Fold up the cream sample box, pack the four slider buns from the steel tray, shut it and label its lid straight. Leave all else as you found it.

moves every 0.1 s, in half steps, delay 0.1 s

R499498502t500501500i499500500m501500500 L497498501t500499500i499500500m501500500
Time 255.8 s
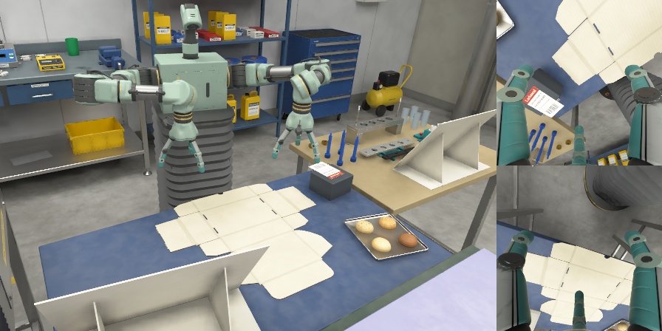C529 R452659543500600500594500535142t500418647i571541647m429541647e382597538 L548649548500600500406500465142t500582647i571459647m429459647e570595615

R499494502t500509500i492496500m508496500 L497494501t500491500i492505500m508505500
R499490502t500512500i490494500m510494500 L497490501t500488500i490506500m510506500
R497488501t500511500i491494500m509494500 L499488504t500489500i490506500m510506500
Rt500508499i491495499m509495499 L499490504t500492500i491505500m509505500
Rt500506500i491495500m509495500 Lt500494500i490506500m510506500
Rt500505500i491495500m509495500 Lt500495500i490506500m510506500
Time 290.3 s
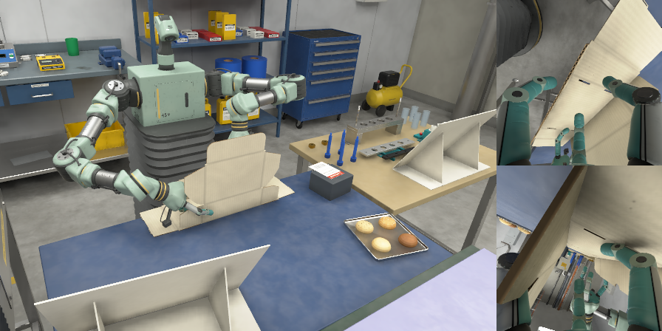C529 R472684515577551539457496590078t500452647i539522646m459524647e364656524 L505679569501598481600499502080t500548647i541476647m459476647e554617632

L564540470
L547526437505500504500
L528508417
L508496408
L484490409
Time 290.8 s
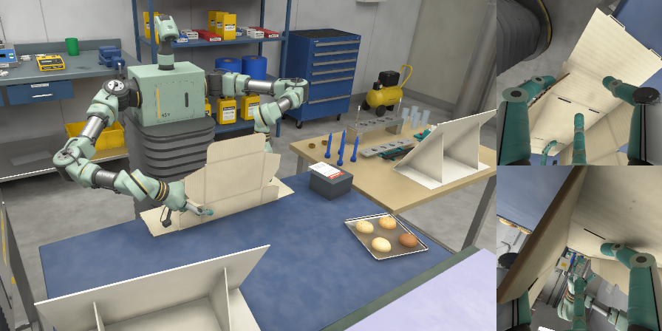C529 R472684515577551539457496590078t500452647i539522646m459524647e364656524 L517685563494599487600506502081t500548647i543476647m459476647e554620631

L461488417
L440488431i497500500
L423490453
L446492477i496499499
Rt500505500 L502496501
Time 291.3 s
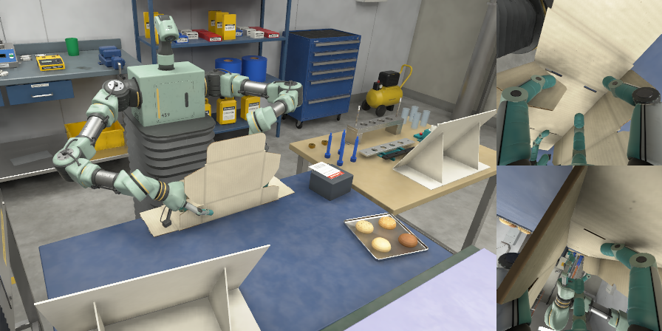C529 R472684515577551539457496590078t500452647i539522646m459524647e364656524 L509684547494599487600506502081t500548647i543477647m459476647e546619616

L562494523500498500500e524490539
L596488542502494501500
L609484555505482504500
L606488562510462507500i501500501
L603492559513448510500i502500501
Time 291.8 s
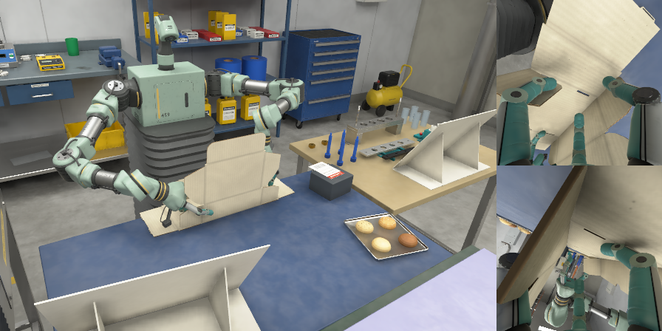C529 R471684515577551539457496590078t500452647i539522646m459524647e364656524 L521682553494599488600507507079t500548647i540476646m459476647e551617626

L595498551515440511500
L588500521512450510500
Rt500505499 L575502481505470510500
L546504452498490514500
L506506439487506521500
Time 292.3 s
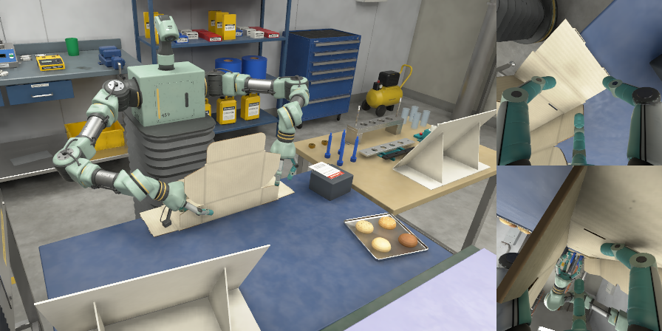C529 R472684515577551539457496590078t500452647i539522646m459524647e364656524 L539682558489599493591512539080t500548647i542476647m459476647e553619631

L471508459485512521500
L449508495487512515500
L436506524497502503500
L425502538507490492500
L416500528514480483500
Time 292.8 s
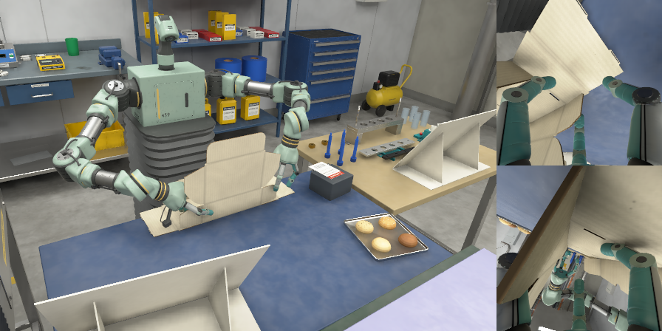C529 R472684515577551539456496590078t500452646i539522646m459524647e364656524 L532683554480597488591523534081t500548647i542476647m458477647e554623631

L410498507517474480500
L408498486517474480500
L409498470514480481500m501498500
Rt500504500 L412496460512486483500
L414494454511492485500m501497500
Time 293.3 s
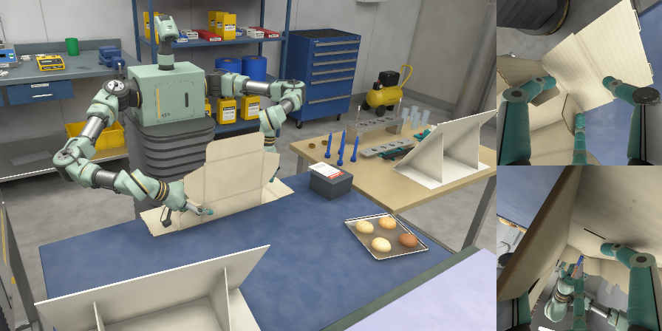C529 R472684515577551539456496590078t500453646i539522646m459524647e364656524 L515683554494600496587508549080t500548647i542476647m458478647e547619618

L447494469
L504494501503500499500m500497500
L560496536496502507500m499498500
L595496557492502512500i500499499
L594498567483512507500m498500500
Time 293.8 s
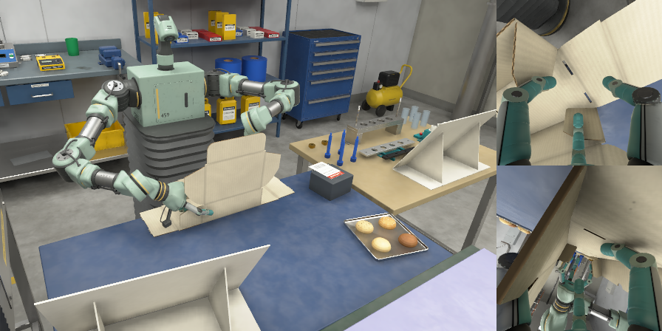C529 R471684515577550540456496590078t500452647i539522646m459524647e364656524 L513682552497600498586504551080t500548647i541476647m460475647e547618619

L570498570468528494500
L545500571453542481500m499501500
R494532506497500497500 L528498572443550474500i500500501m500501500
L522500570440554471500m500501500
L520500569438556470500e531532671
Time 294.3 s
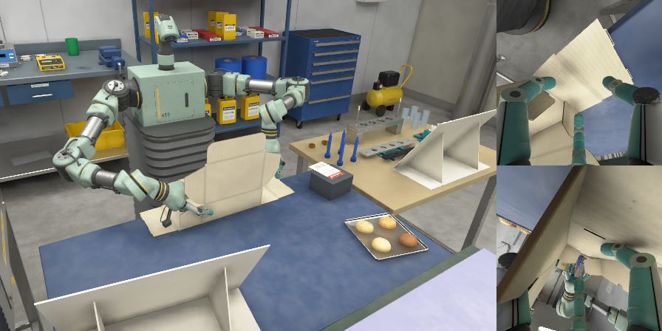C529 R471684515577551539456496590078t500452647i539522646m459524647e364656524 L525683564499597476594508532081t500548647i541475646m458475647e557621640

R496532505496500499500e498520508 L520500569440556471500i500501500e516536677
L520500569439556473500e501538685
L515498559449546476500e491534656
L509498538467530485500e489520601
R494534505i547510490 L503498518483514493500e493506548
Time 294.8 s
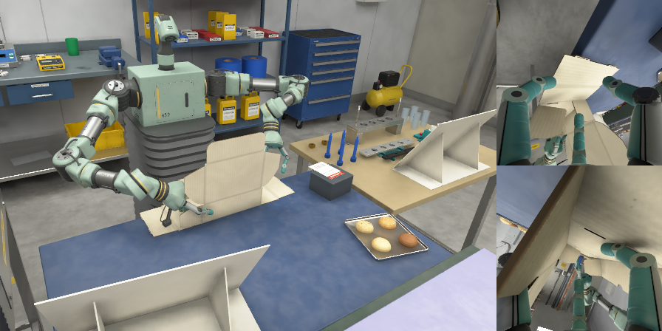C529 R472684515577551538457498590079t500452647i539522646m459524647e363656524 L530682578500577436599493492080t500548647i541476647m458476647e560629679

Rt500506500 Le497504516
hold
hold
Rt500505499i547510490
L498502499
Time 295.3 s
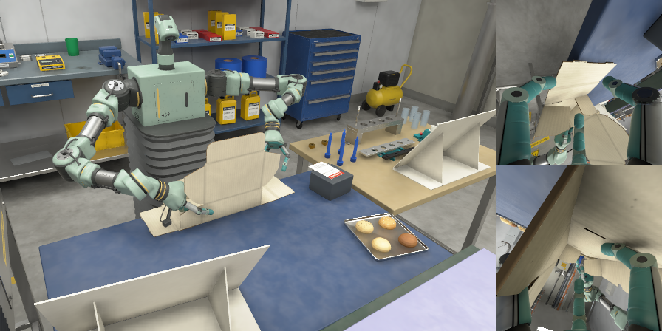C529 R472684515577551538457498590078t500452647i539523646m459524647e363656524 L530682579499574433599491488080t500548647i541476647m458476647e559629682

L501524503
L506544502
L514546490
L520530477500498500500
L522508469500496500500
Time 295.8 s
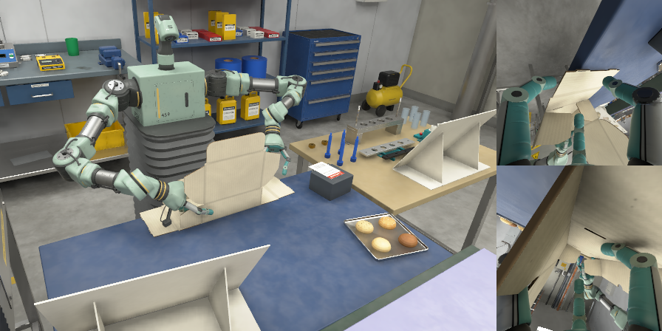C529 R472684515577551539457498590078t500452647i539523646m459524647e363656524 L531688579499574433599491489080t500548647i541476647m458476647e559631682

L520490471500494500500
L514474481501490498500
L509462492501484498500e503480484
L507452498502474501500e503480484
L506446495504464501500e505476470
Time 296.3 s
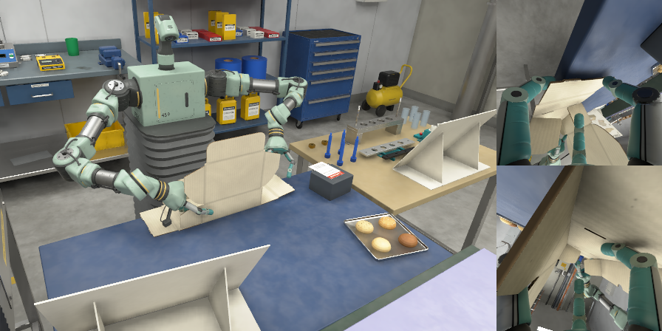C529 R472684515577551539457498590078t500452647i539523646m459524647e363656524 L536686574504574433599491495081t500548647i542476647m458476647e560630677

L504444493505458506500
L503444490506454508500
L501446490507452513500
L497450491505450516500i498500500
L493452489504450520500
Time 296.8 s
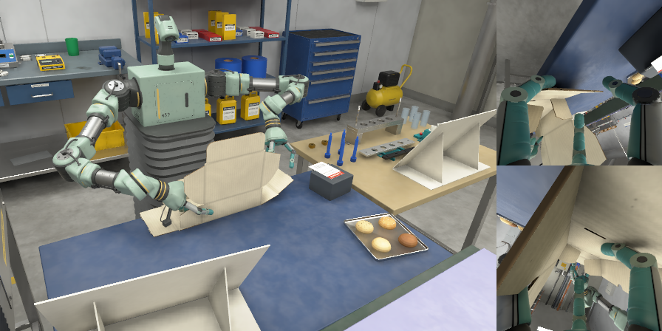C529 R472684515577551539457498590078t500452647i539523646m459524647e363656524 L537676574517577438598495521081t500548647i543476647m458476647e560626671

L492456491504450522500i497500500
L491458489504450522500
L490460491504450522500i496500500e496468446
Rt500507500 L485462489502450520500i495499500
L478466491503450516500
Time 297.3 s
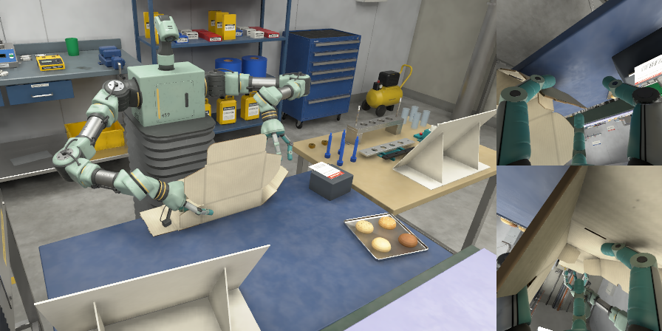C529 R471684515577551538457497590079t500451646i539523646m459524647e363656524 L536667572526582449583508555082t500548647i544476647m458476647e560620659

L471470491506448514500
L468474490507450513500i495499500
L460480486505458510500
L455490482504472508500i497499499
Rt500507499 L453500477503494509500
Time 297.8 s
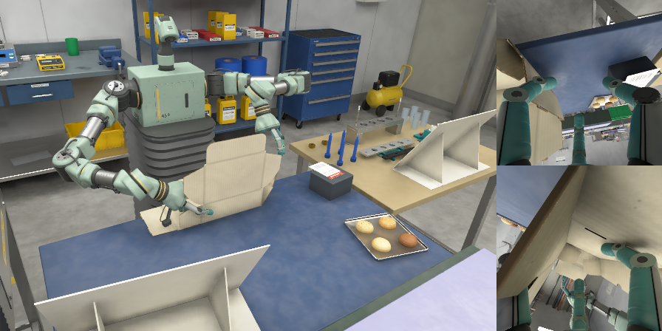C529 R471684515577551538457498590079t500452647i539523646m459524647e363656524 L530662571533586461560513579079t500548647i540476647m458476647e557614644

L454512473503512511500
L461520471504528514500i500498500
L467524473505540516500i502498501
L471522480502546513500
L471518491499550510500i503499501
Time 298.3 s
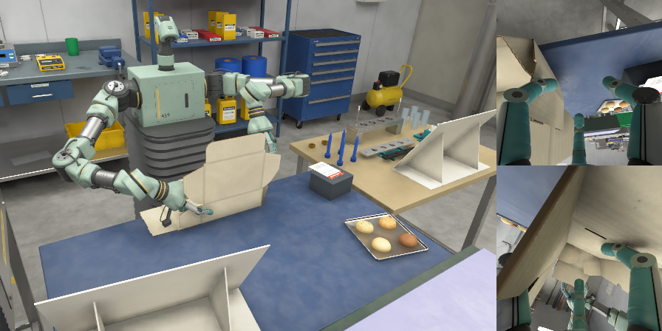C529 R471684515577551538457497590078t500452646i539523646m459524647e363656524 L522665566520590461568516571079t500548647i538476646m458476647e557619641

L471512499494552505500i503499500
L472510504491554501500i503499500e510520537
L471508506489554501500
Rt500506500 L472508508489552501500
L466512515491538503500i501500500
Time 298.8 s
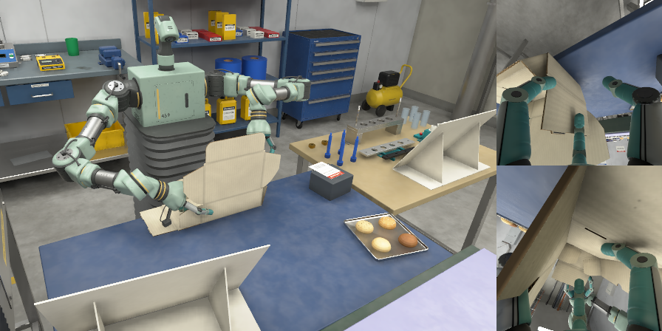C529 R471684515577551538457498590078t500452646i539523646m459524647e363656524 L517668565504589454587520545081t500548647i542475647m458476647e558622647

L462518520494522505500i500501500
Rt500505499 L456524528499500510500
L450528533502484513500
L451528524505468516500
L455526509505462516500
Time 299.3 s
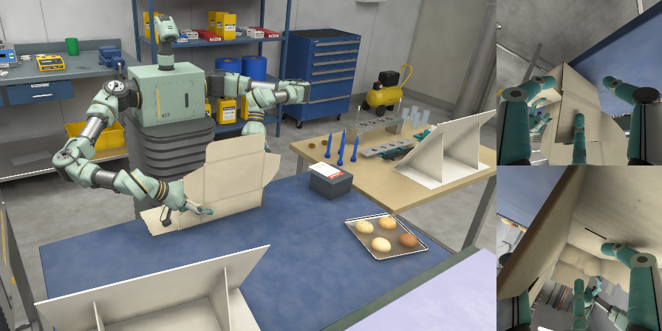C529 R471684515577551538457498590078t500452646i539523646m459524647e363656524 L508672570494587451590526535081t500548647i542476647m458477647e559628650

L468516490502464507500m501498500
Rt500505500 L479508474497470497500
L487498462492478485500
L489492455490484478500m500494501
L482492450494490479500m498492501
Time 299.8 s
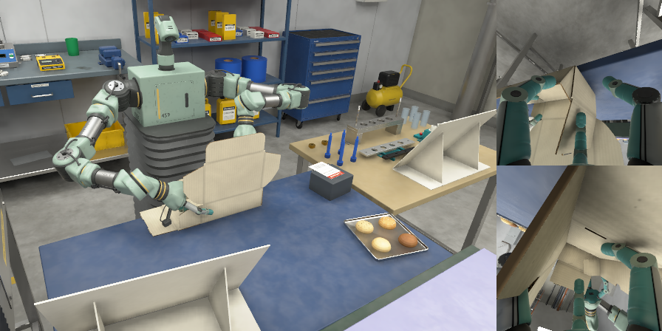C529 R471684515577551538457498590079t500452647i540523646m459524647e363656524 L504675568504586449580528553077t500548647i543476647m461482646e556629638

L474494450501492484500i498499500m497490501
L468498454513496493500m495489501
Re500520508 L467502458524500503500m495488501e469480432
L471506464534506513500m497488501
L479508468540508519500i497498500m500490500
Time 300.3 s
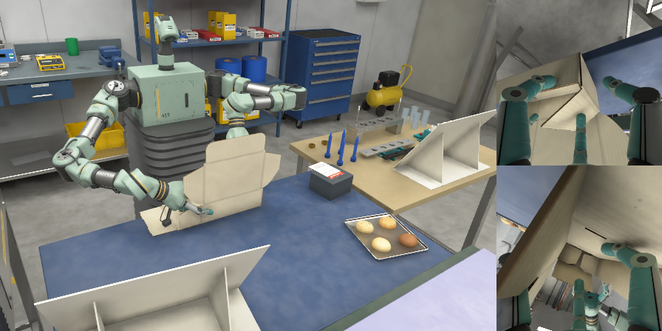C529 R471684515577551538457498590078t500452647i540523646m459524647e363656524 L499674560511588454579520558083t500548647i543477647m456476647e550625624

L487510473543510524500m502494500
L496512480545512524500i497498500m503497500
L501514484546514527500i496498500m504500500
L504514489545514524500m504501500
L503510490534510519500m505502501
